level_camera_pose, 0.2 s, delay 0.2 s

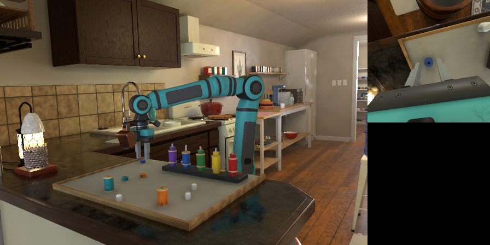R -188 295 1307, 0 100 0, 80 0 -60, 39. Camera 337, 0 12 99, 100 4 0
R453574577500600500580500440039

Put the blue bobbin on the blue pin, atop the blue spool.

R453578577500600500580500440039
